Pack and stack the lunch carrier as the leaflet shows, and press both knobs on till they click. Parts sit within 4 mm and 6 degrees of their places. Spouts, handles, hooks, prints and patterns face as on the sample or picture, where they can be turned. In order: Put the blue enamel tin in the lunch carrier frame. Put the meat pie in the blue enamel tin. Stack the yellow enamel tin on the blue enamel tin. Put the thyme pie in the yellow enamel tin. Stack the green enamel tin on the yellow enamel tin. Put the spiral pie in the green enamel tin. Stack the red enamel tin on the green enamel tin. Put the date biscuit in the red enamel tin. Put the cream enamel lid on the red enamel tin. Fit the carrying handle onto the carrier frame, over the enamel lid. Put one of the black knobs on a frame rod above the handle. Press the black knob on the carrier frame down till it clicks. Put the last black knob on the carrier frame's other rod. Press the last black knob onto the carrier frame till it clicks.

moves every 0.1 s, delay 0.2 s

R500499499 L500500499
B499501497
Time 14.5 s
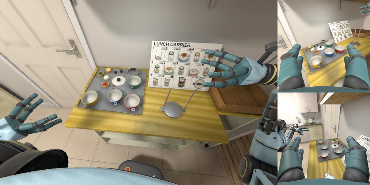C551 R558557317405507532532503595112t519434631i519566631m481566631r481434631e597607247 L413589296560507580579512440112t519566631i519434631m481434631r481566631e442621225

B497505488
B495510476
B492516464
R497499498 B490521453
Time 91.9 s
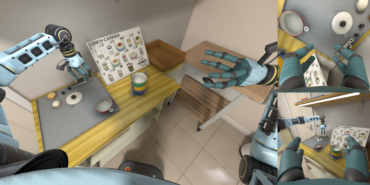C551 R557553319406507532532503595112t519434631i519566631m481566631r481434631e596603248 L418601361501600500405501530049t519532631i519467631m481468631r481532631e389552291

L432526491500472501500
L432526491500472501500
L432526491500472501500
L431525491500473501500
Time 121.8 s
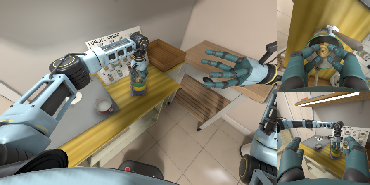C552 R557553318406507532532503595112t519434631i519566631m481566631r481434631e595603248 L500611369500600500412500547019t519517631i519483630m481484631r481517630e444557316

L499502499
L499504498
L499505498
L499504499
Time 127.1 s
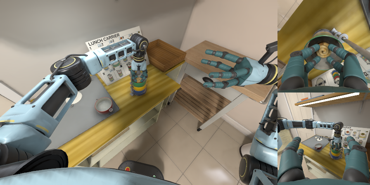C551 R557553318406507532532503595112t519434631i519566631m481566631r481434631e595603249 L500613369500600500400500504020t519518631i519482630m481483630r481516630e444558316

L498500499501508500500r500501500
L498500500501510500500
L498500500500511500500t499500501
L498500500500508500500
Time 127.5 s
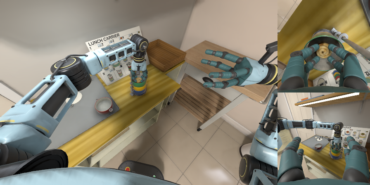C551 R557553318406507532532503595112t519434631i519566631m481566631r481434631e595603249 L500613369500600500400500509021t519518631i519481631m481482631r481518631e444558316

hold
L499498499
L499496499t500505500i500496500m500496500r500504500
L499494499t500506500m500495500
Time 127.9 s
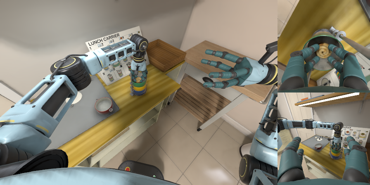C551 R557553318406507532532503595112t519434631i519566631m481566631r481434631e595603249 L500613369499600500401499517021t518518632i519482631m481481631r481518631e444558316

L499492499m500496500
L499493499t500501499i500498500r500502500
hold
hold
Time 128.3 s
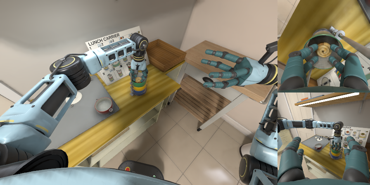C552 R557553318406507532532503595112t519434631i519566631m481566631r481434631e595603248 L500611369500600500401500517030t518524632i519478631m481477631r481522631e444557316

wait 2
L499495499
L499489498
L499477498
L499465498t500506500i500493500m500494500r500507500
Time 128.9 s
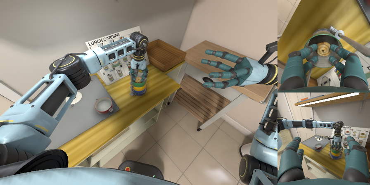C552 R557553318406507532532503595112t519434631i519566631m481566631r481434631e595603248 L500611369500600500401500517030t518523631i519477631m481477631r481523631e444557316

L498451498t500518500i500481500m500482500r500519500
L496440497t500529500i500471500m500471500r500529500
L489440492500499500500t500532500i500467500m500468500r500533500
L480447485500498500500i500476499m500476500
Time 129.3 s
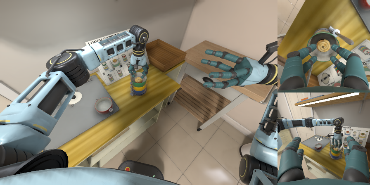C552 R557553318406507532532503595112t519434631i519566631m481566631r481434631e595603248 L500602369500600500401500517043t518530631i519471632m481471631r481529631e444553316

L467461476500495500500m500486499
L455476469499493500500
L447491463499491500500
L443503460499490500500
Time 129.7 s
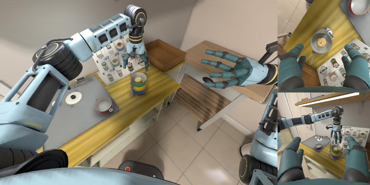C552 R557553318406507532532503595112t519434631i519566631m481566631r481434631e595603248 L496585366500600501401500515106t518561631i519440632m481440632r481560632e438546316

L442515459499490500500
L444523459499490500500
L447532461499490500500e441513470
L451540463498490500500
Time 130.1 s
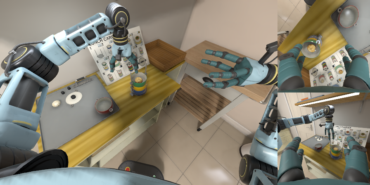C552 R557553318406507532532503595112t519434631i519566631m481566631r481434631e595603248 L480584355500600501400500506108t518562631i519438631m481438631r481562631e419548312

L454548466498490500500
L457555468498490500500
L460559470499490500500
L463560472499490501500
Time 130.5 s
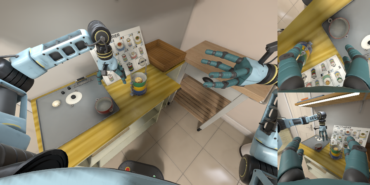C551 R557553319406507532532503595112t519434631i519566631m481566631r481434631e595603249 L465595345500600501400501495108t518562631i519438631m481438631r481562631e401553303

L468557475499491501500
L474552479499492500500
L482541485
L488530490500497500500
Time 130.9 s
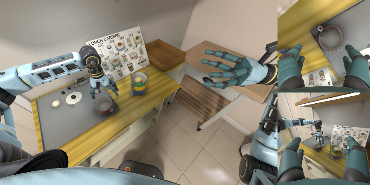C551 R557553319406507532532503595112t519434631i519566631m481566631r481434631e596603249 L453613337500600500401500485108t518562631i519438631m481438631r481562631e391557293

L494517494
hold
L499503498
hold
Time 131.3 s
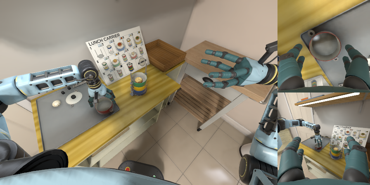C551 R557553319406507532532503595112t519434631i519566631m481566631r481434631e596603249 L449624333500600500402500480108t518562631i519438631m481438631r481562631e387559288

hold
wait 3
L501499500
hold
hold
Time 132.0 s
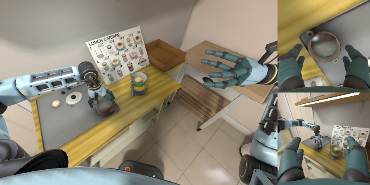C551 R557553319406507532532503595112t519434631i519566631m481566631r481434631e596603249 L448625333500600500402500480108t518562631i519438631m481438631r481562631e387559288

L501499499
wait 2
L500504499
L499510498
L498517498
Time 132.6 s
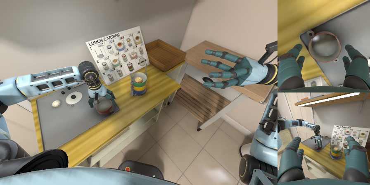C551 R557553319406507532532503595112t519434631i519566631m481566631r481434631e596603249 L449624333500600500402500480108t518562631i519438631m481438631r481562631e387559288

L498522498
L498521498
L499517499
hold
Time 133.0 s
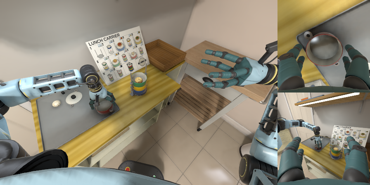C551 R557553319406507532532503595112t519434631i519566631m481566631r481434631e596603249 L448630333500600500402500480108t518562631i519438631m481438631r481562631e388561288

hold
hold
Lt501494500i500506500m500506500r500494500
Lt501488500i500512500m500512500r500488500
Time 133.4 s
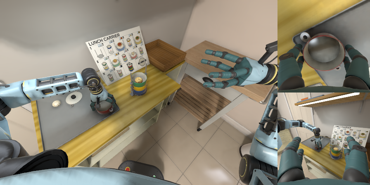C551 R557553319406507532532503595112t519434631i519566631m481566631r481434631e596603249 L448633333500600500402500480108t518562631i519438631m481438631r481562631e388562288

Lt500488500i500512500m500512500r500489500
Lt500488500i500511500m500511500r500489500
Lt500497501i500504501m500505501r500497501
Lt500491501i500515502m500516502r500486502
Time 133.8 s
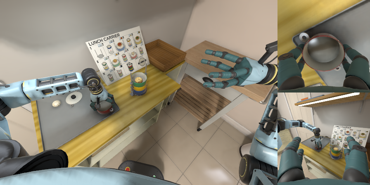C551 R557553319406507532532503595112t519434631i519566631m481566631r481434631e596603249 L448633333500600500402500480091t519553631i519446631m481445631r481553631e388562288

Lt500483501i500526501m500527501r500476501
Lt500481501i500528501m500529501r500473501
Lm500529501r500473500
hold
L500499499500501500500
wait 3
L500495499
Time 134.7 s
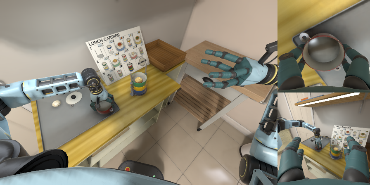C551 R557553319406507532532503595112t519434631i519566631m481566631r481434631e596603249 L448633333500600500402500481088t519552631i519447631m481446631r481553632e388562288

L501490499
L503479501501504500500
L507469503501508500500
L511461507500515500500
L516456510500520500500e510489515
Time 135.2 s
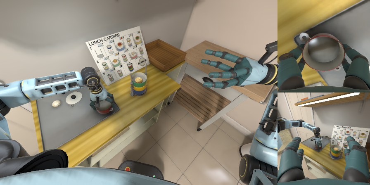C551 R557553319406507532532503595112t519434631i519566631m481566631r481434631e596603249 L448631333500600500402500482088t519552631i519448631m481446631r481553632e388561288

L518455512500524500500
L520455513500526500500
L520455513500527500500
L521455512500527500500
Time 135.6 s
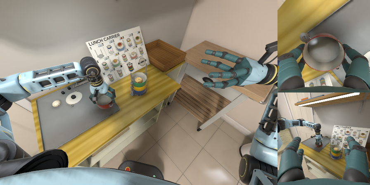C551 R557553319406507532532503595112t519434631i519566631m481566631r481434631e596603249 L452619336500600500400500499088t519552631i519447631m481446631r481553632e390559291

L520455512500527500500
L521455513500527500500
L521456513500527500500
L521456513500527500500
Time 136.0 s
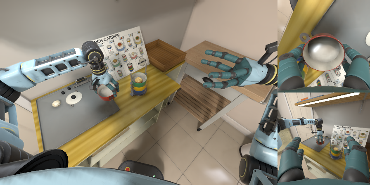C551 R557553319406507532532503595112t519434631i519566631m481566631r481434631e595603249 L458606340500600500404500527088t519552631i519447631m481446631r481552632e395556297

L521458514500527500500
L523461514500527500500
L525465516501527500500
L527470517501527500500e531484518
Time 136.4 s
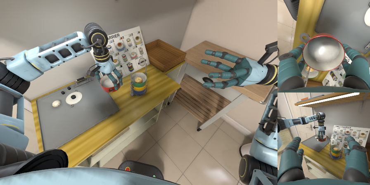C551 R557553319406507532532503595112t519434631i519566631m481566631r481434631e595603248 L464593344500600499415500553088t519552631i519447631m481446631r481552632e401552303

L530475519501527500500e535480518
L532480521501527500500e536480516
L535486523501526500500e542483517
L537490524501526500500e544488515
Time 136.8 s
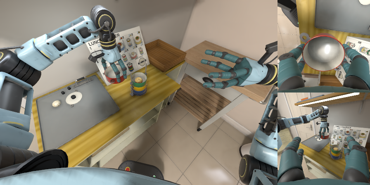C551 R557553319406507532532503595112t519434631i519566631m481566631r481434631e595603248 L472583350500600499434501575088t519552631i519447631m481446631r481552632e411548309

L539494525501526500500e548491514
L540498526501527500500
L540500526501527499500
L539502526501527499500
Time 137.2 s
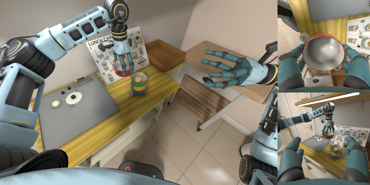C551 R557553319406507532532503595112t519434631i519566631m481566631r481434631e595603249 L483579357500600499457501590088t519552631i519448631m481446631r481552632e423543313

L534505523501524500500
L529508519501521500500
L521508514501514500500
L514507509501509500500
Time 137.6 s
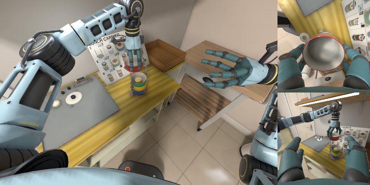C550 R556551318406507533533503594112t519434631i519566631m481566631r481434631e594602248 L495578365500600499485501599088t519552631i519448631m481446631r481553632e438540316

L507504505
L503502502
Lt499482501i501527500m501529500r501473500
Li501527500m501529501r501473500
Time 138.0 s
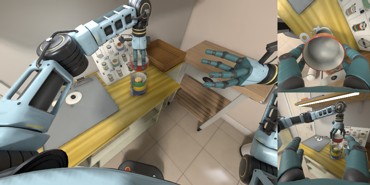C550 R556551318406507533533503594112t519434631i519566631m481566631r481434631e594602248 L500580369499600499497501600088t519552631i519448631m481446631r481552632e447540316

Li501527500m501528501r501473500
Li501527500m501528501r501473500
Li501527500m501529500r501473500
Li501527500m501529500r501473500
L498500498i501527500m501529500r501473500
Li501527500m501529500r501473500
Li501527500m501529500r501473500
L498499498i501527500m501529500r501473500
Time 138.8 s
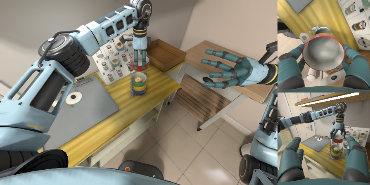C550 R556551318406507533533503594112t519434631i519566631m481566631r481434631e594602248 L501580370500600500498500600088t519552631i519448631m481446631r481552632e448540316

Li502527500m501529500r502473500
Li502527500m502529500r502473500
Li502527500m502529500r502473500
Li502527500m502529500r502473500
L498501498i502527500m502529500r502473500
L497504498i502527500m502529500r502473500
L496512498500501499500i502527500m502529500r502473500
L495521498i502527500m502529500r502473500
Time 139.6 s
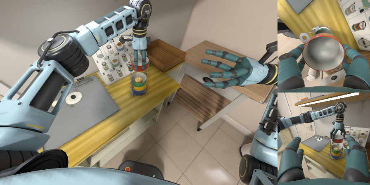C550 R556551318406507533533503594112t519434631i519566631m481566631r481434631e594602248 L501580369500600500498500600088t519552631i519448631m481446631r481552632e447540316

L495526498i502527500m502529500r502473500
L496527498i502527500m502529500r502473500
L498527499i502527500m502529500r502473500
L499527499i502527500m502529500r502473500
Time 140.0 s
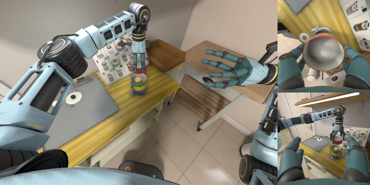C550 R556551318406507533533503594112t519434631i519566631m481566631r481434631e594602248 L500585369500600500499500600088t519552631i519448631m481446631r481552632e445542316

L499529499i502527500m502529500r502473500
L499530498i502527500m502529500r502473500
L499527498t498482501i502527500m502529500r502473500
L499521498i502527500m502529500r502473500
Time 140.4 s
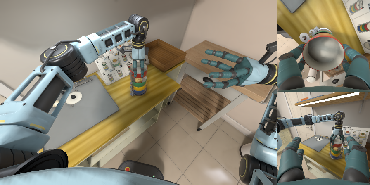C550 R556551318406507533533503594112t519434631i519566631m481566631r481434631e594602248 L500594369500600500499500600088t519552631i519448631m481446631r481552632e444546317

L499513499t499491501i501513501m501514501r501487501
Lt501500500i500499500m500501500r500501500
L499502499t501502500i500498500m500498500r500502500
Lt500504500i500496500m500496500r500504500
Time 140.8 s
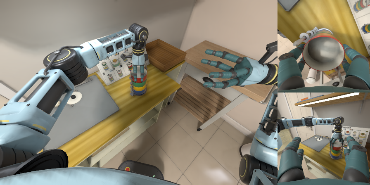C550 R556551318406507533533503594112t519434631i519566631m481566631r481434631e594602248 L500602369500600500499500600089t519552631i519447631m481446631r481553632e443550317

Lt500507500i500494500m500494500r500506500
Lt499506500i500496500
Lt499503500m500499500r500502500
hold
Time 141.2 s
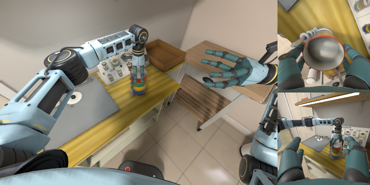C550 R556551318406507533533503594112t519434631i519566631m481566631r481434631e594602248 L499602369500600500499500600099t519557631i519443631m481441631r481557631e443550317

Lt500499500
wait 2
L499495498
L499490498
L497481498
L494472497t500493500i500506500m500506500r500495500
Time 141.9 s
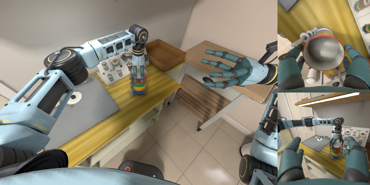C550 R556551318406507533533503594112t519434631i519566631m481566631r481434631e594602248 L500602369500600500499500600103t519559631i519441631m481440631r481559631e443550317

L487466494t500487500i500512500m500512500r500489500
L479466490t500487500i500512500m500512500r500489500
L467473484t500488500i500511500m500512500r500489500
L457483480t500487500i500511500m500512500r500489500
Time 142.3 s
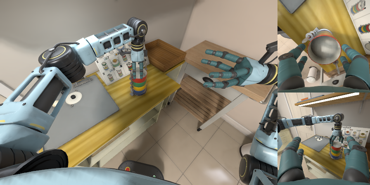C550 R556551318406507533533503594112t519434631i519566631m481566631r481434631e594602248 L498594369500600500499500600086t519550631i519448631m481448631r481553632e441547317

L445497476t500488500i500511500m500512500r500489500
L437507472t500490500i500511500m500512500r500489500
L432515469t500495500i500511500m500506500r500489500
L430519468t500497500i500505500m500505500r500495500
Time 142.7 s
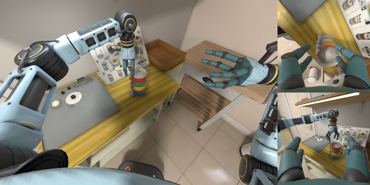C550 R556551318406507533533503594112t519434631i519566631m481566631r481434631e594602248 L485589363501600501499499600058t519535631i519461631m481462631r481540632e428545316

L430520467i500504500m500504500r500495500
L429521468t500495499i500506499m500508499r500494499
L429521469499501501500t500499500i500502500m500502500r500497500
L429521471r500499500
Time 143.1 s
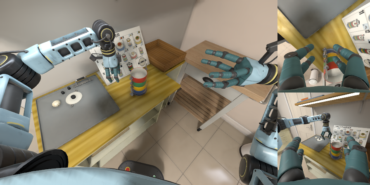C550 R556551318406507533533503594112t519434631i519566631m481566631r481434631e594602248 L465594355501600501499499600047t519531631i519468631m481468631r481532632e407549308

L428521473i500499500
L427521476
L427521480
L426521483
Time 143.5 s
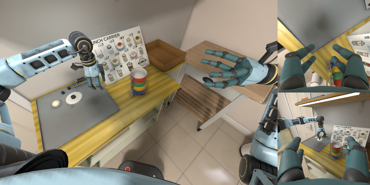C550 R556551318406507533533503594112t519434631i519566631m481566631r481434631e594602248 L443601347501600501499499600044t519530631i519470631m481470631r481530631e390551294

L426521486
L426521489
L425521491
L425521493
